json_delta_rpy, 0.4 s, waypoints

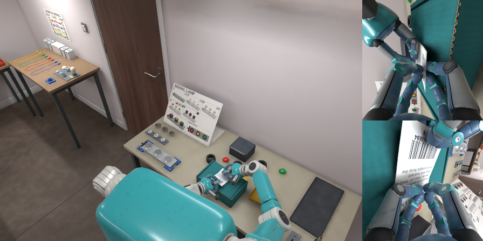R 537 23 94, 1 77 -64, 72 44 54, 6, tips 0 -9 121, 10 0 122, 0 11 122, -6 0 120. L 456 34 102, 88 -23 -42, -47 -64 -61, 10, tips 0 15 122, 7 0 120, 0 -8 120, -14 0 122. Base. Camera -286 -325 1237, 61 46 -65, 55 -83 -7

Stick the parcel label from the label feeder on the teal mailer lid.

{"right": {"position": {"x": -0.8, "y": -0.2, "z": -5.3}, "rotation": {"roll": -0.1, "pitch": 0.3, "yaw": 0.0}, "grip": 0.09, "thumb": {"thumb_x": 0.0, "thumb_y": -4.0, "thumb_z": 2.0}, "index": {"index_x": 0.9, "index_y": 0.0, "index_z": 0.9}, "middle": {"middle_x": 0.0, "middle_y": 0.4, "middle_z": 0.4}, "ring": {"ring_x": -5.1, "ring_y": 0.0, "ring_z": 2.1}}, "left": {"position": {"x": -18.1, "y": 3.5, "z": 6.9}, "rotation": {"roll": 0.1, "pitch": 0.2, "yaw": 0.0}, "grip": 0.10, "thumb": {"thumb_x": 0.0, "thumb_y": 0.6, "thumb_z": -0.2}, "index": {"index_x": 5.8, "index_y": 0.0, "index_z": 2.0}, "middle": {"middle_x": 0.0, "middle_y": -5.4, "middle_z": 2.1}, "ring": {"ring_x": 0.1, "ring_y": 0.0, "ring_z": 0.2}}}
